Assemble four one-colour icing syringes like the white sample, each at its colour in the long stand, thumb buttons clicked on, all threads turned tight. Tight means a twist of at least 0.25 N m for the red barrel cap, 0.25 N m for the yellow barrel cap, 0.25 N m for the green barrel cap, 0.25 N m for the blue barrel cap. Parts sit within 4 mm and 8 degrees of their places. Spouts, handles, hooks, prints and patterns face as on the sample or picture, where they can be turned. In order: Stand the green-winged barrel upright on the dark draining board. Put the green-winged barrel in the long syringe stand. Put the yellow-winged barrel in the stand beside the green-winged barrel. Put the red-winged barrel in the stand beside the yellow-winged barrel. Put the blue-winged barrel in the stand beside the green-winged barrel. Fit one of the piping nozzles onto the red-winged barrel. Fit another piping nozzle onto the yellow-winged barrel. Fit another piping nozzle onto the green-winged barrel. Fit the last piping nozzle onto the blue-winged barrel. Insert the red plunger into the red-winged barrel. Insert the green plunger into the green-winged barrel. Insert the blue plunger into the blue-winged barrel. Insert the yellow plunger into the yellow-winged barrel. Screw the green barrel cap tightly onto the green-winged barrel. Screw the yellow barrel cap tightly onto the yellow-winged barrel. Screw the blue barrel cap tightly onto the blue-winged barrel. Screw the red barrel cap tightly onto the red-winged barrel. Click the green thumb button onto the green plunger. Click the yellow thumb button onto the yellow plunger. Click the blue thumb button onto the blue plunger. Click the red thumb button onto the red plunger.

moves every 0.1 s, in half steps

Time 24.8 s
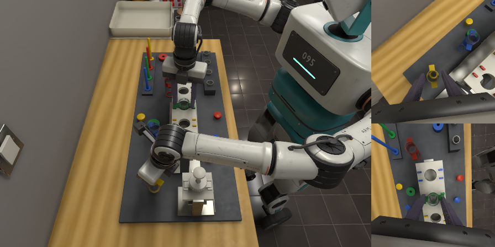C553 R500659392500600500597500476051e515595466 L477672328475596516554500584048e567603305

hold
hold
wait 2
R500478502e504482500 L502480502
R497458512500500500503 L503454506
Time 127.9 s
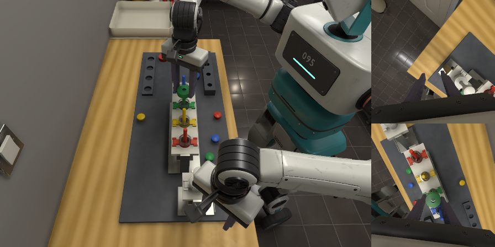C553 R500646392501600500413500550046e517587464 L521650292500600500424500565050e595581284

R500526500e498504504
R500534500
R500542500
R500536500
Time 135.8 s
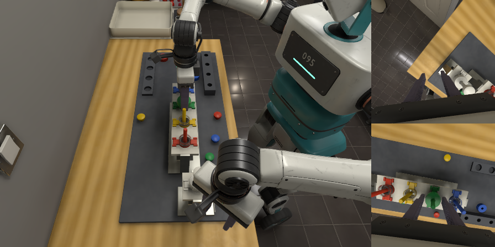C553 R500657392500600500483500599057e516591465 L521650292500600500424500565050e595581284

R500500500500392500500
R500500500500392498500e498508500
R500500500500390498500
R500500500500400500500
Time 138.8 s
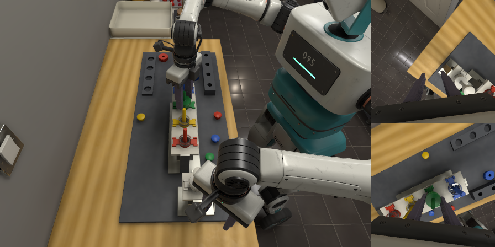C553 R501657391500600500556500583046e515595465 L521650292500600500424500565050e595581284

R500506502502536500500e502490500
R500504502502538500500
R500504502502544500500
R500504502500568500500
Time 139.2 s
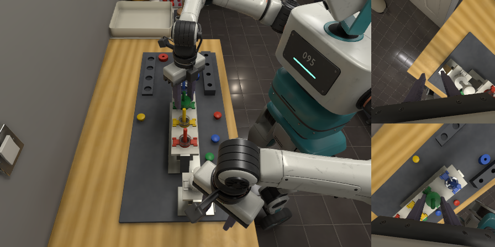C553 R500657391500600500578500563046e515593465 L521650292500600500424500565050e595581284

R500504502500590500500
R500504502502576500500
R500504502502552500500
R500504502502540500500
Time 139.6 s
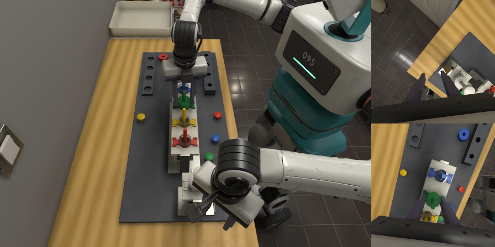C553 R500657391500600500599500515046e516592465 L521650292500600500424500565050e595581284

R500504502500538498500
R500504502500538498500
R500504502502542500500e504488500
R500504502502568500500
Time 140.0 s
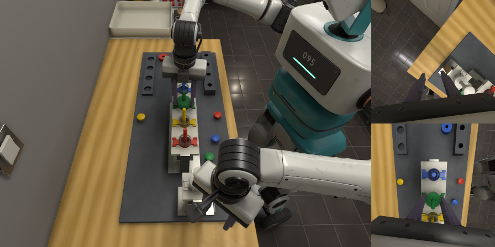C553 R500657391500600500599500485046e516591465 L521650292500600500424500565050e595581284

R500504502502590500500
R500504502500578498500
R500504502500552498500
R500504502502540500500
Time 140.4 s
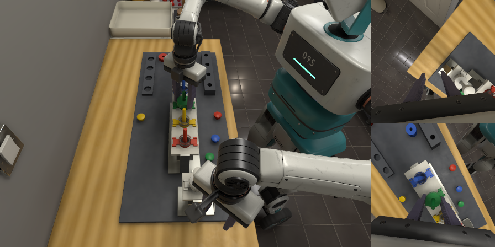C553 R500657391500600499577500437046e517589465 L521650292500600500424500565050e595581284

R502504502502538500500
R502504502500536498500
R500504502500542498500
R500504500502568498500
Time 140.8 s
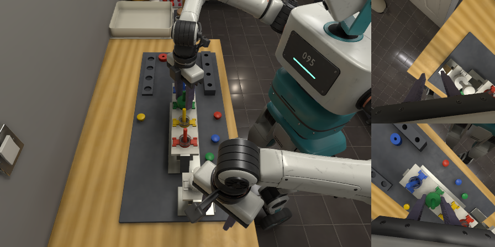C553 R500657392500600500556500417046e517588465 L521650292500600500424500565050e595581284

R500504500502594500500e506482495
R500504500500608500500
R500502500500610500500
R500502500500610498500
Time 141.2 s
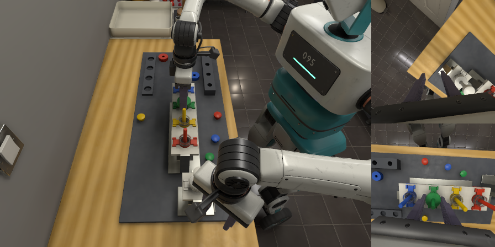C553 R500658392500600500483500401046e518585464 L521650292500600500424500565050e595581284

R500502500500610500500
R500502500500610500500e508480495
R500502500500610500500
R500502500500610500500
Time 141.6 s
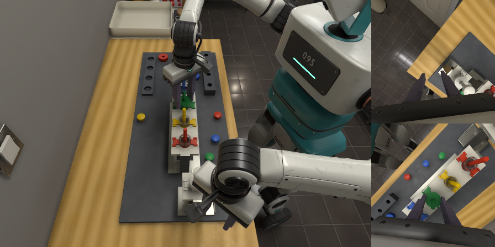C553 R500658392500600500416500446046e519581464 L521650292500600500424500565050e595581284

R500502500500604500500
R498500500500486500500
R500500500
hold
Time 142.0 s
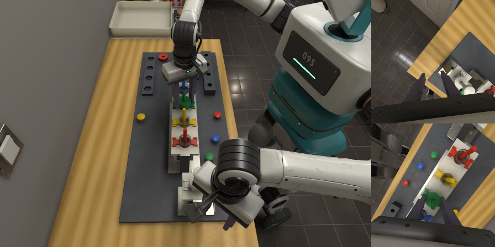C553 R501658391500600500411500454046e519581464 L521650292500600500424500565050e595581284

hold
hold
R500500500500540500500
R500500500500576500500
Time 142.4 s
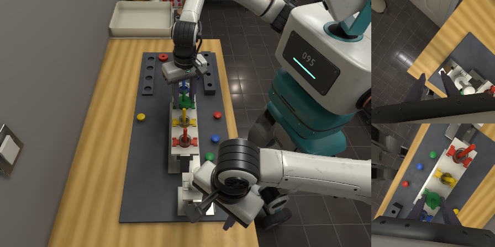C553 R501658391500600500406500466046e520580463 L521650292500600500424500565050e595581284

R500500500500574500500
R500500500500556500500e508484495
R500500502500540500500
hold
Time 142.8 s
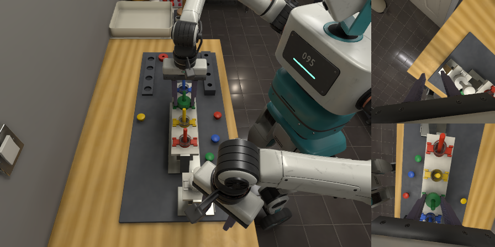C553 R501658391500600500400500501047e521578463 L521650292500600500424500565050e595581284

R500500502500514500500
hold
R500500502500510500513
hold
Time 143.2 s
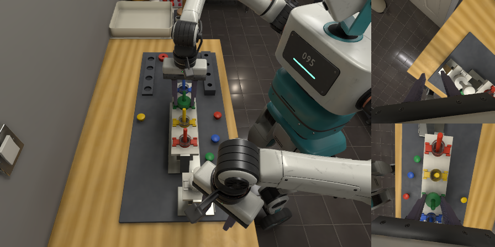C553 R501658391500600500400500503046e521578463 L521650292500600500424500565050e595581284

hold
hold
hold
hold
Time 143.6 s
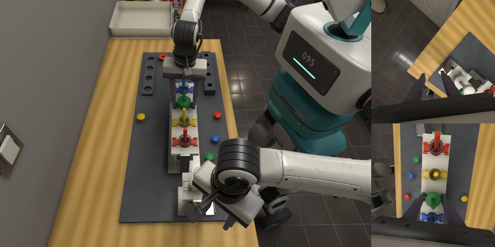C553 R501658392500600500400500506059e521578463 L521650292500600500424500565050e595581284

hold
hold
R498500498
hold
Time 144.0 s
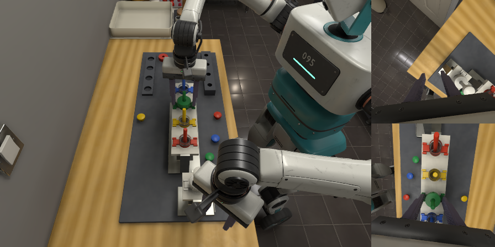C553 R500658391500600500400500507059e521578463 L521650292500600500424500565050e595581284

hold
hold
R500478502
R501454508500496500504
R500436534500470500500
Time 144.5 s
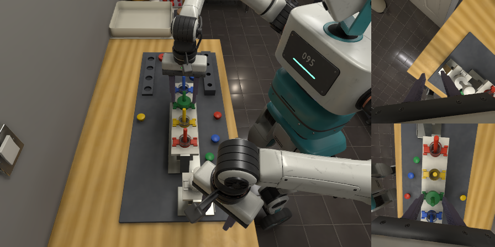C553 R500653392500600500400500506059e522576464 L521650292500600500424500565050e595581284

R497432563502440500500
R497440583500422500500
R496456593500414500500
R496476599502406500500
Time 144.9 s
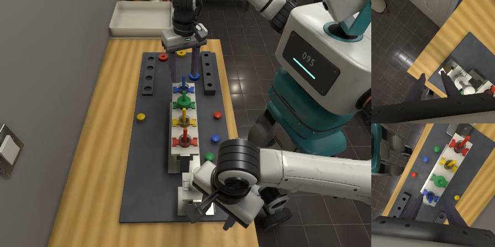C553 R500640409499600499411499453063e526576480 L521650292500600500424500565050e595581284

R496494599502404500500
R496514597502410500500e525536580
R496528597502416500500e528540575
R498538595502414500500e530548571
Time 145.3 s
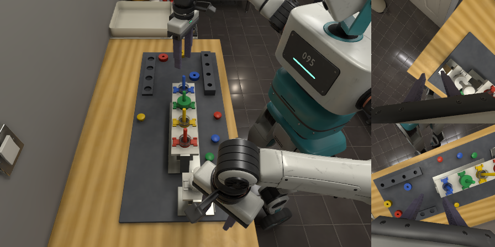C553 R499642430499600500461499408063e531585498 L521650292500600500424500565050e595581284

R498546593502410500500e533554569
R496548593502408500500e539552564
R496550595502408500500e545550560
R496550595500410500500
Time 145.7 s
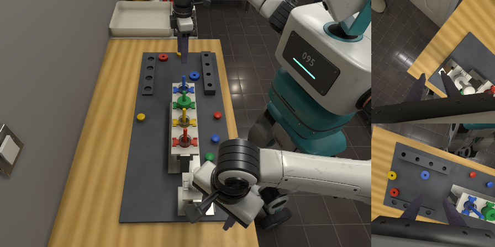C553 R498652451500600500528500404063e540597513 L521650292500600500424500565050e595581284

R496550595500410500500
R496550595502408500500
R496550595502408500500
R496550595502410500500
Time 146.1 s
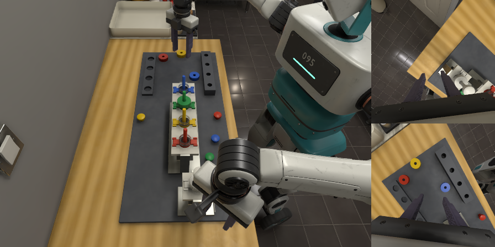C553 R497664472500600499582500443063e552607523 L521650292500600500424500565050e595581284

R498550595500410500500
R496550595500410500500
R496550597502410502500
R496550595502410502500
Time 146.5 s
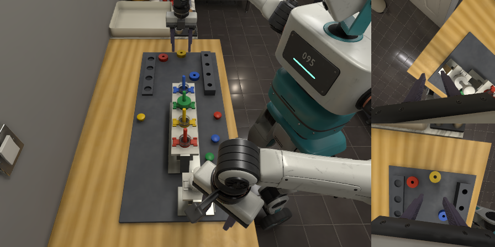C553 R497675493500600499600500507063e563614529 L521650292500600500424500565050e595581284

R497548587502416500500e533520509
R499544562500440500500e523520506
R497538532500466500500e510508503
R499522512502484500500
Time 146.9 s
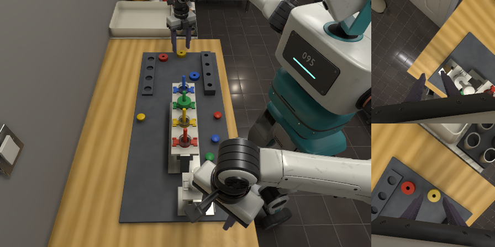C553 R496685507500600499586500551063e568617530 L521650292500600500424500565050e595581284

R500506502
R500500500
hold
hold
hold
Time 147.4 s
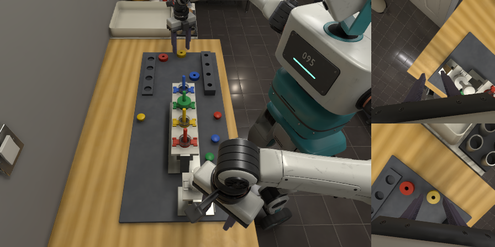C553 R496686508500600500585500553063e568617530 L521650292500600500424500565050e595581284

R500512500
R500526500
R500532500
R500528500
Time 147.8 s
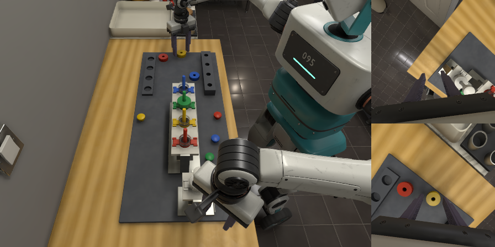C553 R496690508500600500585500553063e568617530 L521650292500600500424500565050e595581284

R500516500
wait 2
R502500500500500500473
R500500500
hold
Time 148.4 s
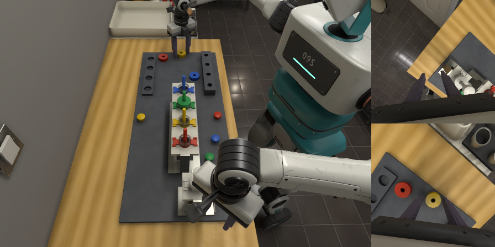C553 R496692508500600500585500553063e568617530 L521650292500600500424500565050e595581284

hold
hold
hold
hold
hold
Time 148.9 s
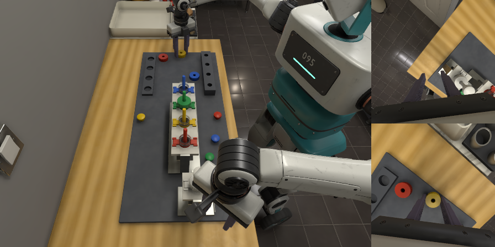C553 R496692508500600500585500553046e567617530 L521650292500600500424500565050e595581284

R501480494500498500500
R500458482500494500500
R501448456500482500500
R503448431500468500500
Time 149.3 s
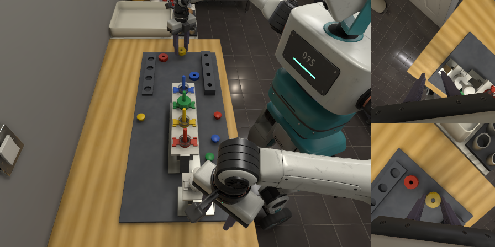C553 R497683501500600500579500561046e567616530 L521650292500600500424500565050e595581284

R503448419500462500500
R503448415500462500500
R503448413498462498500
R503450413498462498500
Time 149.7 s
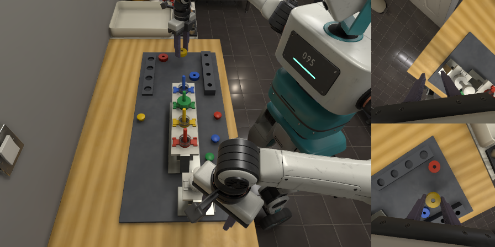C553 R497672482500600500558500581046e559612527 L521650292500600500424500565050e595581284

R503450413500462500500
R503450413500462500500
R503448413498462498500e450456465
R501450415498462498500
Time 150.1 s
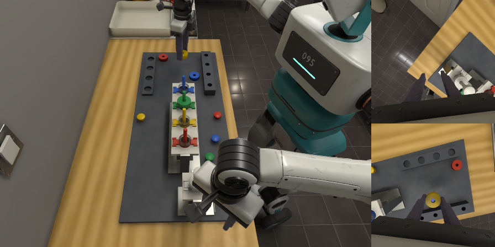C553 R498661463500600500532500595046e548605520 L521650292500600500424500565050e595581284

R501448415500464500500
R503450413500464500500
R503450413498462500500
R503450415498462500500
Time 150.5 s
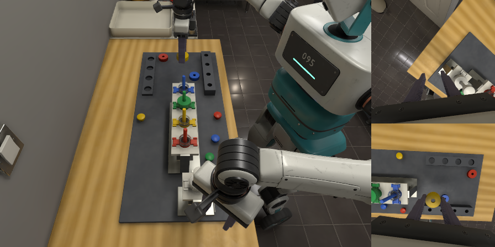C553 R499650444500600500504500600046e537595510 L521650292500600500424500565050e595581284

R503450415498462500500
R503452413500462500500
R503462413500462500500e467460431
R503472413498462500500
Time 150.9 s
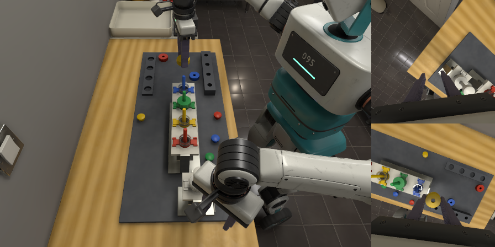C553 R499640425500600501475499597046e528586495 L521650292500600500424500565050e595581284

R503484415498462500500
R503494415500462500500
R501498413500462500500
R503500413498462500500e480488428
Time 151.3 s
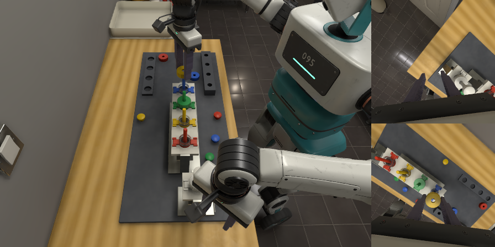C553 R500639406501600501448500585046e522582479 L521650292500600500424500565050e595581284

R503500415498462500500
R503500415498462500500
R503500415498464500500
R501498415498464502500
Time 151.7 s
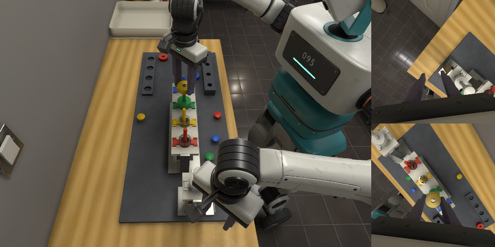C553 R501638387501600500426500567046e519581461 L521650292500600500424500565050e595581284

R501498415500462502500
R503502419500464500500
R502510441498474500500
R501518470498486502500e501504476
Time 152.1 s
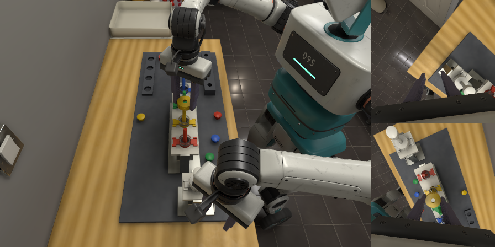C553 R501640373501600501412500548046e519583445 L521650292500600500424500565050e595581284

R499514488e501500494
hold
hold
R500500500
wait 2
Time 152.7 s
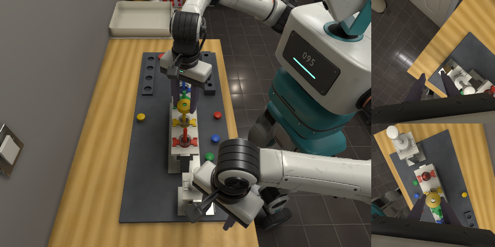C553 R501641372500600500412500548046e519583444 L521650292500600500424500565050e595581284

R500506502
R500514502
R498518502
R498518502
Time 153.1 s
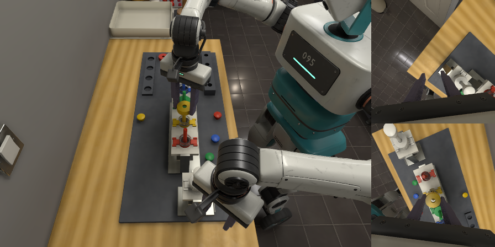C553 R501644372500600500412500548046e519584444 L521650292500600500424500565050e595581284

R500522502
R500526500
R500536500
R500544500
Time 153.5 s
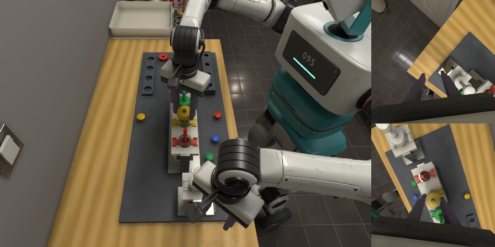C553 R501651372500600501412500548046e518587445 L521650292500600500424500565050e595581284

R500536500
R500522500
R500518500
R500516500
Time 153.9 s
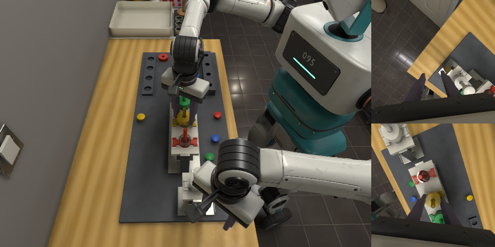C553 R501656372500600500412500548046e517590445 L521650292500600500424500565050e595581284

hold
hold
hold
R500506500500516500500
R500506500500536500500
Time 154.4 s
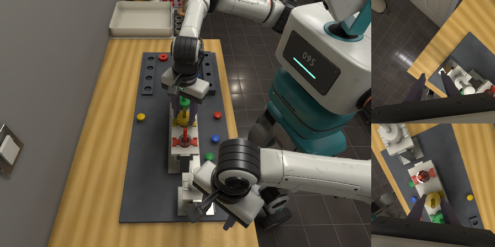C553 R501656372500600500414500552046e516590446 L521650292500600500424500565050e595581284

R500506500500568500500e504488500
R500506500500596500500
R500506500500608500500
R500506500500610500500
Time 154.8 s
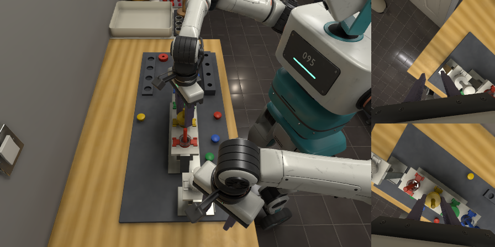C553 R501656372500600500462500592046e517587445 L521650292500600500424500565050e595581284

R500506500500610500500e506484499
R500504500500606500500
R500504500500580500500
R500504500500554500500
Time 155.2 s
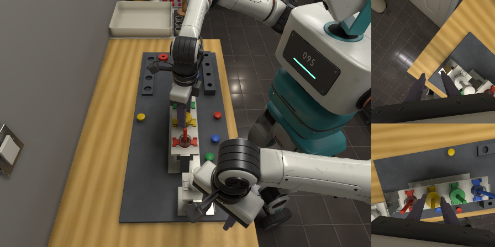C553 R501656372500600500533500594046e518584445 L521650292500600500424500565050e595581284

R500504500500540500500
R500504500500538500500
R500504500500538500500
R500504500500538500500
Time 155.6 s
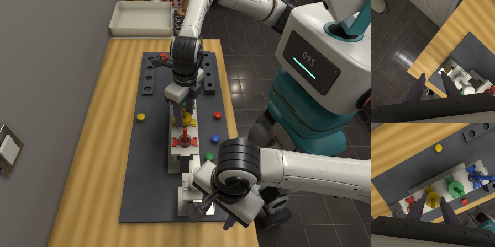C553 R501656372500600500559500581046e519584445 L521650292500600500424500565050e595581284

R500504500500538500500e506488497
R500504500500536500500
R500504500500536500500
R500504500500538500500
